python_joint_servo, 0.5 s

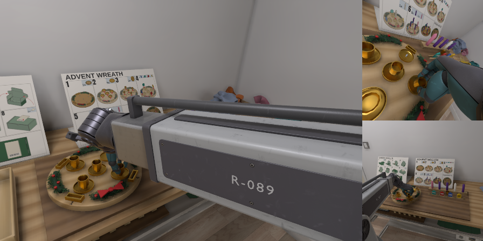R joints -21 77 72 -37 -64 80, 642 128 67, 2 1 -100, 71 -71 1, 20, tips 10 31 121, 24 65 122, 4 65 123, -8 29 64, -17 31 57. Torso joints 693. Base. Camera 126 280 493, 73 -53 -43, -54 -84 10
arm.servo_j([-0.370, 1.339, 0.072, -0.654, -1.125, 1.388])
arm.gripper.move(0.020)
arm.move_thumb(0.010, 0.031, 0.121)
arm.move_index(0.024, 0.065, 0.122)
arm.move_middle(0.004, 0.065, 0.123)
arm.move_ring(-0.008, 0.029, 0.064)
arm.move_little(-0.017, 0.031, 0.057)
torso.move(0.693)
base.move(0.000, 0.000, 0.000)

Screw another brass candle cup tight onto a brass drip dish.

arm.servo_j([-0.369, 1.338, 0.072, -0.651, -1.116, 1.372])
arm.gripper.move(0.005)
arm.move_thumb(0.022, 0.051, 0.112)
arm.move_index(0.021, 0.054, 0.119)
arm.move_middle(0.005, 0.054, 0.118)
arm.move_ring(-0.009, 0.029, 0.063)
arm.move_little(-0.016, 0.031, 0.058)
